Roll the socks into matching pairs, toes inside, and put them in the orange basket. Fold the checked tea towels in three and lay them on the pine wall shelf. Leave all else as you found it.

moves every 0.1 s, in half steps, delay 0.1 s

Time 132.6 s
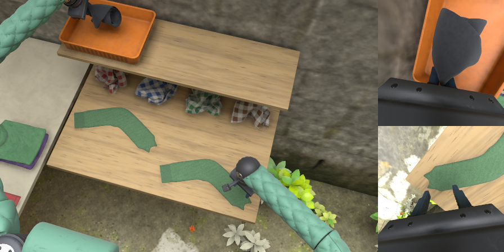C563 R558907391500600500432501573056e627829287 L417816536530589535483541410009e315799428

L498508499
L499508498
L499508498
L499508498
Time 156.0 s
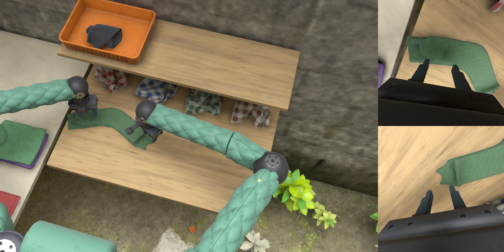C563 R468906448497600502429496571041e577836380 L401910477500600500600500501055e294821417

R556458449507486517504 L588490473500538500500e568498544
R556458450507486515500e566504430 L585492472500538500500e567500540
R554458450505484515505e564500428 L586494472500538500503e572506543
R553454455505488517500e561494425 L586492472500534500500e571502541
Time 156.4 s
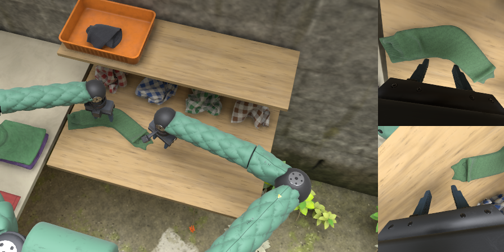C563 R480898438485599505424485563049e593836365 L419909472500600500597500474058e305820425

R554464452506492519504 L586504467500532500500e572510539
R554462452508492520500 L586500466500532500500e574508536
R554460452508492520504 L586502461500532500500e578506535
R554460452508494520500 L585502457500532500500
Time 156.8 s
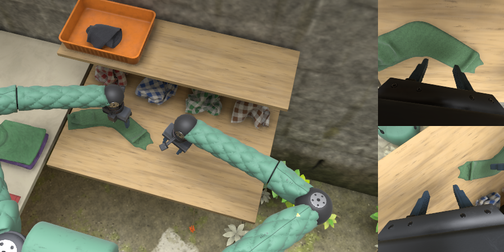C563 R491890429471595509422471555058e607835347 L437909466500600500587500451061e319820432

R551462455508494520503 L583506456499532498503
R543468462508494519500e533502423 L566506463499526498500
R527478473504496513500 L544504474500518500500
R512486486 L523502485
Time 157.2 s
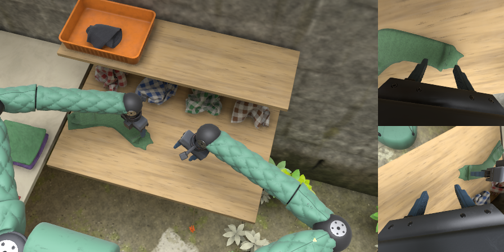C563 R501883421459590513424459550065e617836327 L452910458500600500576500435063e333821438

R501496496
L496498501501500498500
hold
hold
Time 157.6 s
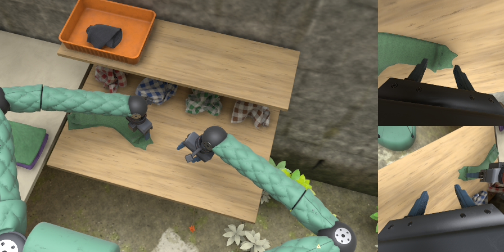C563 R504881418455588513426455549065e619835323 L457911456500600500572500431064e336821439

hold
L499496498
hold
R496498499 L496496499
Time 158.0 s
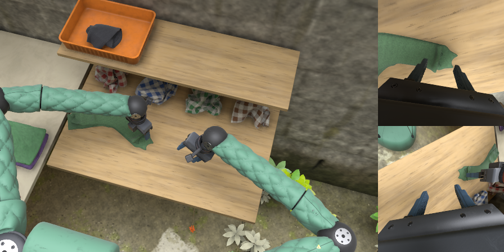C563 R504881418455588513426455549065e619835323 L457911456500600500572500430064e336821439

hold
R496496499
hold
hold
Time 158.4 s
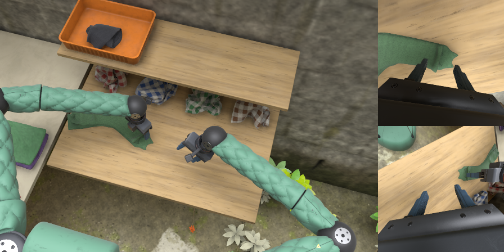C563 R504881418455588513426455549065e619835323 L456910456501600500572500431064e335821439

L498512501500502500500
L497526503
L496534501498502501500
L496532501
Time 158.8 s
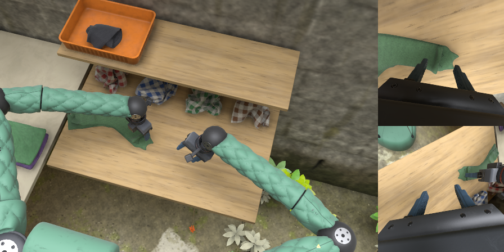C563 R504881418455588513426455549065e619835323 L456913457500600500571500430064e336823439

L496532501500502500500e518520505
L497528503
L496518501
hold
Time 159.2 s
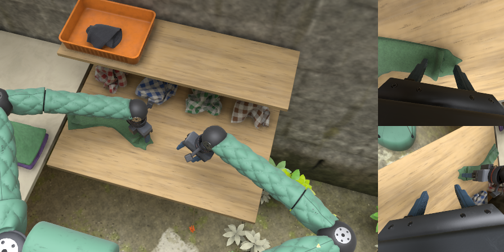C563 R504881419455588513426455549065e619835323 L456920457500600500570500429064e337825439

L498498499
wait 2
L498500499
L498502499
L498504499
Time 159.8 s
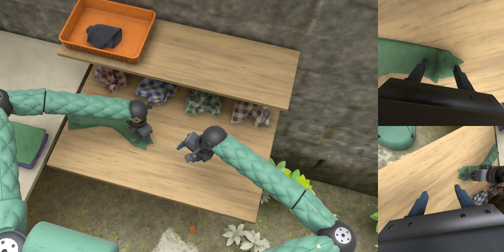C563 R504881418455588513426455549065e619835323 L456922457500600500570500429064e337826439

L498504499
L498504499
L499502498
L499502498
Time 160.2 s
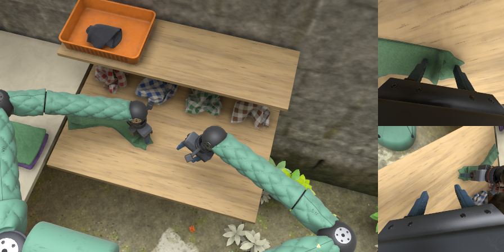C563 R504881418455588513426455549065e619835323 L456923457500600500570500429064e337827439

L498502499500502500493
L494502502
L493500504500500500485
L493500504
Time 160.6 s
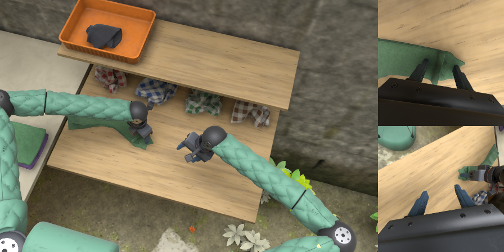C563 R504881418455588513426455549065e619835323 L456923458500600500570500428057e337827439

L493500504500500500492
L492500507
L492502507500500500490
L492502507500498500490
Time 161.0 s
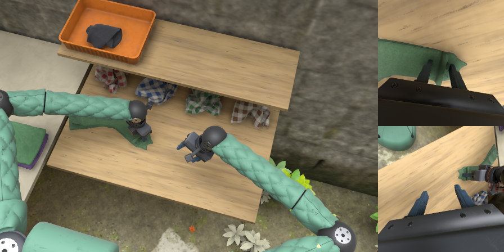C563 R504881418455588513426455549065e619835323 L455924459499600500570500428041e337827439

L491502505499500498493
L489502505
L491502505500500500491
L492502507
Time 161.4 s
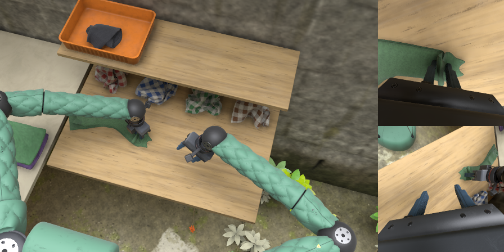C563 R504881418455588513426455549065e619835323 L454924460500600500570500428023e335828439

L494502506500500500494
L492502507
L491504505500500500495
L491502505
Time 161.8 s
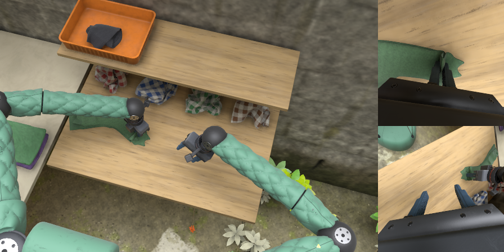C563 R504881418455588513426455549065e619835323 L452924462500600500570500428008e335828439

L491502505
hold
hold
hold
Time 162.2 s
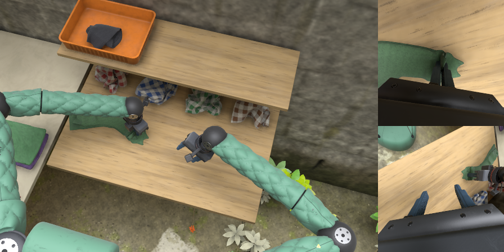C563 R504881418455588513426455549065e619835323 L451924463499600500570500428005e334828438

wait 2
R493494498505494503500 L494496500
R489488497511490503500 L489488499
R485484498518484505500 L483474499499502498500
R480478498523478508500 L479462500499504498500
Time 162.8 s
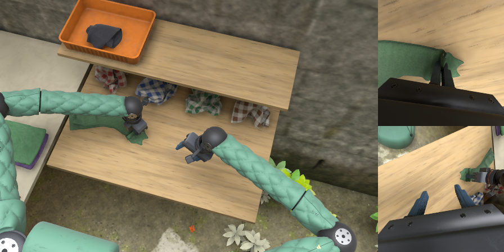C563 R503880418453587515424452545065e619835322 L451923463499600500570501428005e333827438

R479478498524476509500 L477454499500504500500
R480476498524478509500 L476452497500504500500
R482478497524478509500 L477450499500504500500
R482478497526478509500 L475448499500506500500e483478493
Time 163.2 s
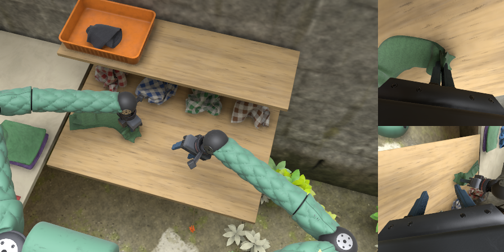C563 R499876418444580521422441520065e620838319 L446913463500600500567500426005e327824436

R485478498523480508500 L474446496498508501500e483476493
R487476498521484506500 L470442497498512501500e478478490
R489476497517492507500 L465436496500516500500e473478487
R491482497514498506500 L459432496500520500500e470478484
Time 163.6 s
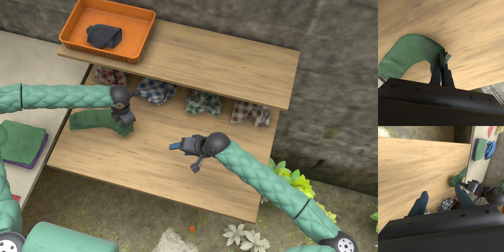C563 R496871418437573526424435500065e621840316 L440902462500600500562500421005e321818433

R491476499514498506500 L458426494499522498500e463474480
R491476497514498506500 L456422493500522500500
R491478499514500506500 L455420491500522500500
R493480498514500506500 L457420490498522501500
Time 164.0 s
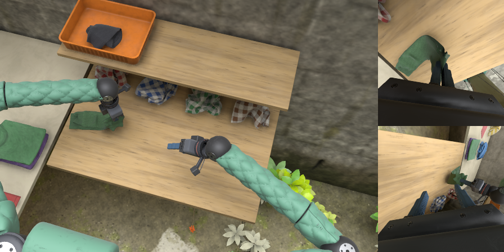C563 R495867418434568532427432493065e621841313 L432888461501600500551500414005e312812428

R493478498514500506500 L459416489498522501500e468472478
R493476496514500506500 L467418487500522500500e478470482
R493476498514498506500 L473416487500524500500
R493478498514498506500 L483420484501526502500
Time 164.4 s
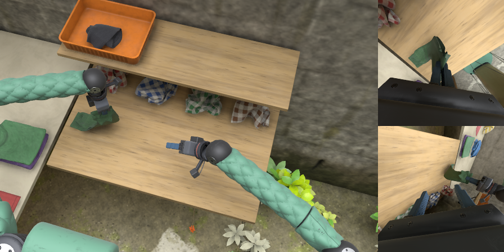C563 R493863418431561538430430486065e622841310 L424872460501600500536499407004e303805422

R493478498516500504500 L491422484501528502500
R493476498518500503500 L497424482500532500500e506474498
R492474500518500503500 L500422481500536500500
R494474500517502501500 L502424479498534501500
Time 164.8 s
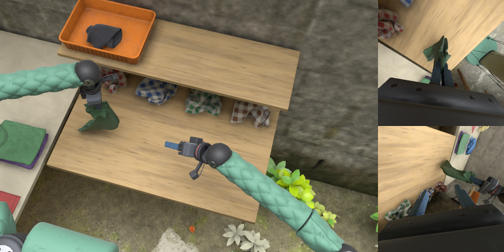C563 R492859418429555545432430477065e623842307 L422855457500600500516500401004e301800419

R494476500517502501500 L506424479498534501500
R491474499518500503500 L511424480500536500500e518474505
R492476500518500503500e500500500 L514424479500536500500e523470506
R494474500517500501500 L516424478500534500500e526472509
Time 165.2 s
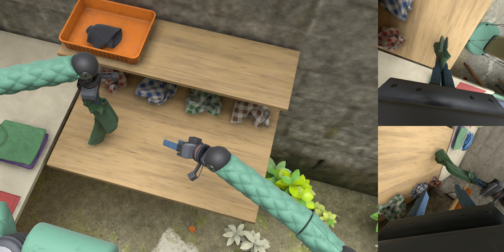C563 R491854418429548551433432469065e623842306 L423840453500600499491499400004e302795419

R496476499515500502500 L516436478500528500500e526478511
R495484497511500501500 L514456483500520500500
R495492497 L506478492500510500500
L501490498
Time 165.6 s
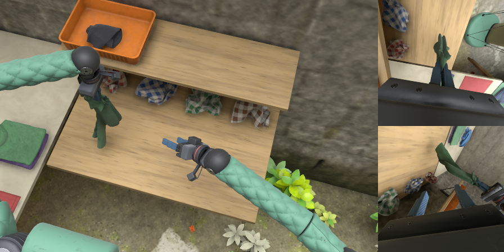C563 R490850418428541556434435462065e624841305 L427827449500600499470499405004e305789419

hold
hold
L499496496500502500500
L499496496
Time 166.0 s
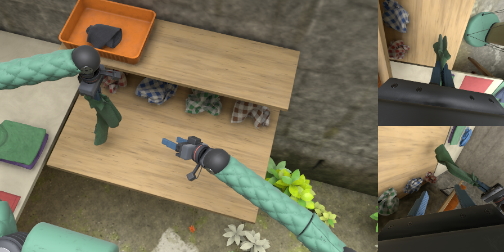C563 R490850418428541556434435462065e624841305 L427826449500600499469499405004e306789420

hold
R499498496
hold
hold
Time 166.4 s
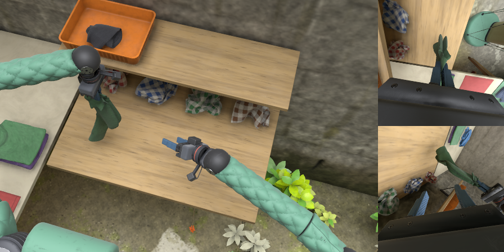C563 R490850418428541556434435462065e624841305 L427826449500600499469499405004e306789420

hold
hold
hold
hold
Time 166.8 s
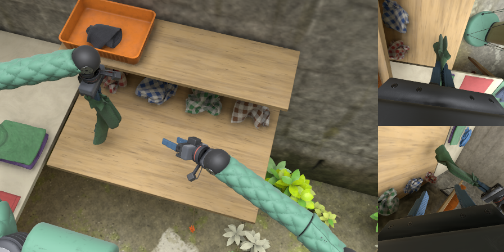C563 R490850418428541556434435462065e624841305 L427826449500600499469499405004e306789420

hold
hold
hold
hold
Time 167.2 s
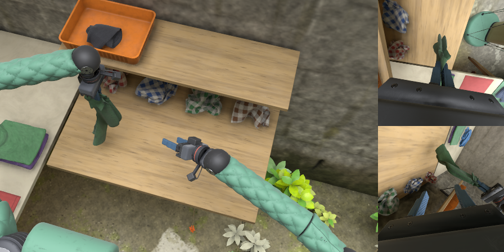C563 R490850418428541556434435462065e624841305 L427826449500600499469499405004e306789420

R500496500502500499500
R501496502505500496500
R501498504507502496500
R500498506508502493500
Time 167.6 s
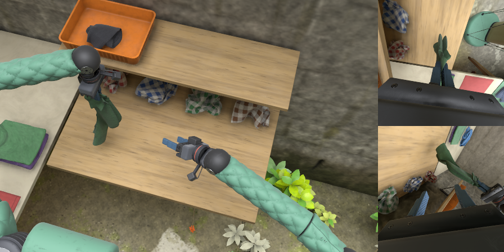C563 R490850419429541557433437461065e624841305 L427826449500600499469499405004e306789420

R501498510512500490500e498498513
R504496511515500487500e498490513
R504496513517500487500e498490513
R505494515520500483500e496494516
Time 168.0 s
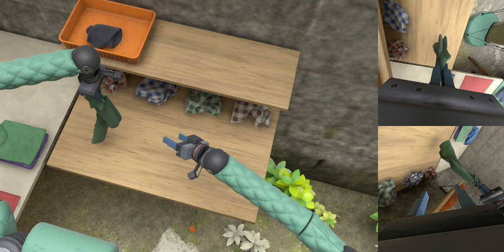C563 R491850421432541561428446456065e624840305 L427826449500600499469499405004e306789420

R505494517521500481500e498492515
R506492519523500480500e500484515
R506490519527500479500e498482515
R506488521530498476500e498484515
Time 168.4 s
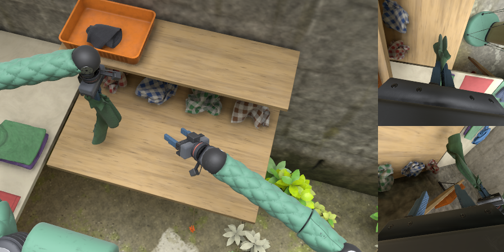C563 R493849425436539566423461449065e623837307 L427826449500600499469499405004e306789420

R507484523532498474500e497482518
R507484523531498472500e499480517
R506480521535498471500e495484518
R506476521537498470500e496482516
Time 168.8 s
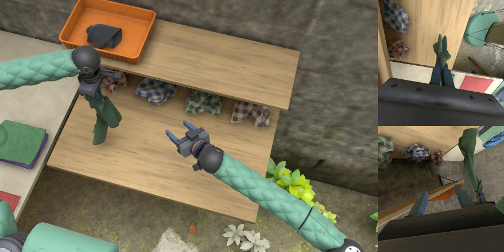C563 R495846431443534575419492442065e623833309 L427826449500600499469499405004e306789420

R506476519538496467500e496476516
R503472518538496466500e497472518
R501472516539496465500e495474518 Le511512507
R501468516543494462500e495472518 Le508500506
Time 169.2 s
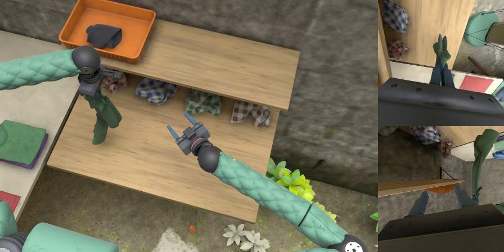C563 R496843434447526581422523442065e623828311 L427826449500600499469499405004e306789420

R498466513543494462500e496470516
R496466507543494462500e495472516
R493466504543492462500e496472514
R490466503542492460500e496470514
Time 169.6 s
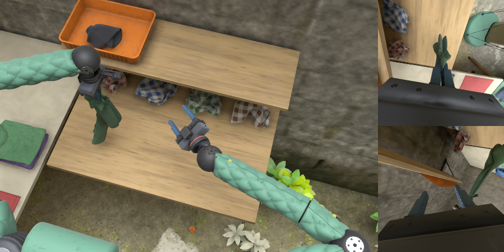C563 R496835438449513585438564454065e622821313 L427826449500600499469499405004e306788420

R490470501542492460500e494472514
R489468497542490460500e495468510
R488470493543490457500e493468511
R484474490543490457500e495472510
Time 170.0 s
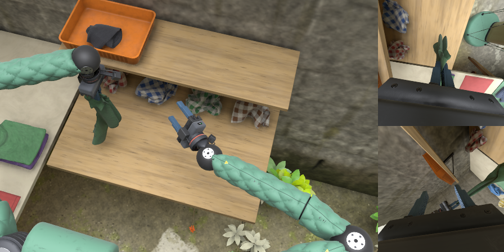C563 R494830438446503584460587471065e622814314 L427826449500600499469499405004e306789420

R484476488542490458500e495476510
R483480486542490458500e493470511
R483484484540490459500e496474507
R482486482540490459500e494474508
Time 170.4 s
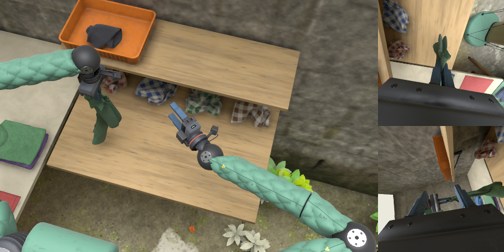C563 R491825436439494579494600503065e621807314 L427826449500600499469499405004e306789420

R483488480538490459500e494472506
R485494479536490462500e494476506
R485496479534490462500e494478506
R486498481534490462500e494478506
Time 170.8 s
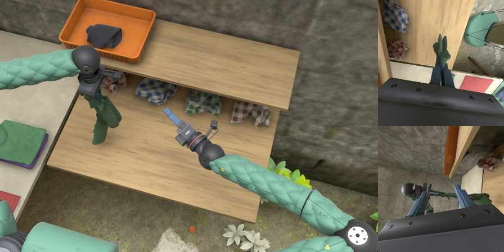C563 R488824432432492572522593531065e620800314 L427826449500600499469499405004e306789420

R488500481531490463500e495482504
R490504480529490466500e495480504
R492504481529490466500e495482504
R493506483528492468500e494482506
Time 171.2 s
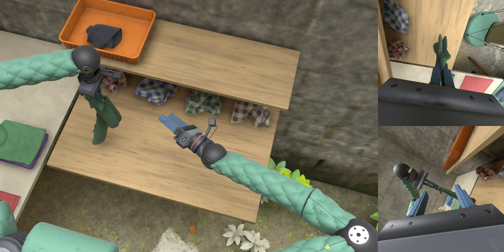C563 R486825429425494566540575553065e619794313 L427826449500600499469499405004e306789420

R495508483525492472500e492482507
R495506483522492475500e492484507
R496508487520494475500e494486506
R496508489520494477500e494484508
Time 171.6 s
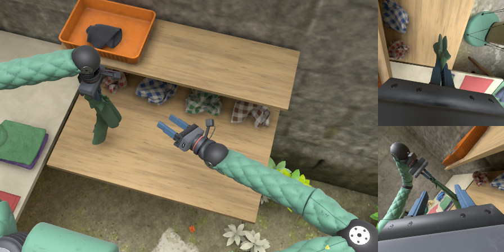C563 R485827426421498561549557566065e618789311 L427826449500600499469499405004e306789420

R496508489517494480500e494484508
R499506490514496483500e494486508
R500506492512496484500
R498504492510496486500
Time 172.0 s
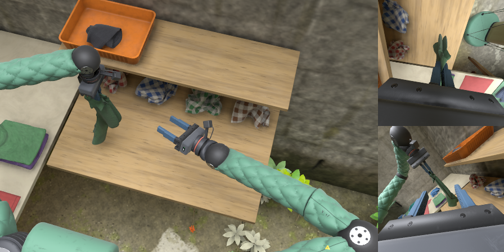C563 R486829424418503558554539575065e618787310 L427826449500600499469499405004e306789420

R498502492508498491500
R498500494505498494500
R499498496503498497500
hold
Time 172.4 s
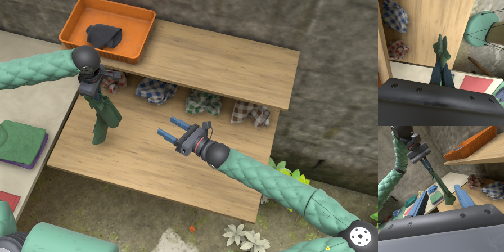C563 R486830423418505556555532577065e617786309 L427826449500600499469499405004e306789420

hold
hold
L513496494502502499500
L530494489502506499500
L549494483500510500500
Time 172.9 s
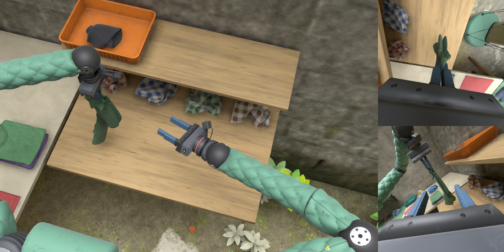C563 R486830423417505556555531578065e617786309 L427826449500600499469499405004e306788420

L563494479500514500500
L566494478500514500500e566488530
L564492478499514498500e564486526
L562492477501514498500
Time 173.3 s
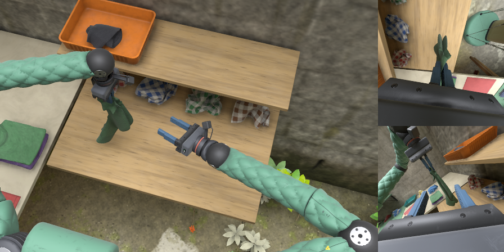C563 R486830423417505556555531578065e617786310 L439826445499600500461500408004e317786425

L562494477502514499500
L560496478500514500500
L561496479499514498500e566498524
L559496480501514498500e562492519
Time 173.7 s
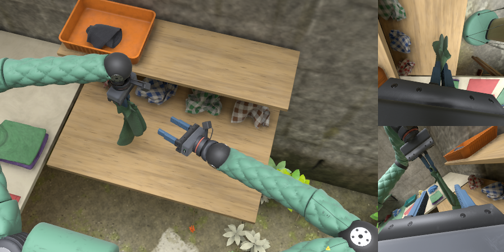C563 R486830423417505556555531578065e617786309 L454825441499600500451500413004e329783430

L556496479501512498500
L555498475500508500500
L554498471500504500500
L552500465
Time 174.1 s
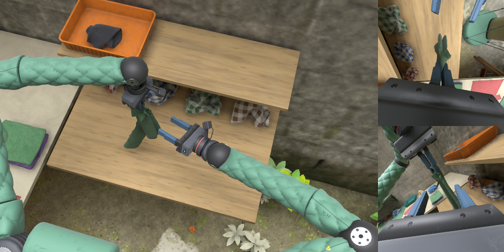C563 R486830423417505556555531578065e617786309 L467825437500600500445500417004e341781433

L547500461e555494510
L540500461e550492508
L538496466
L533498471
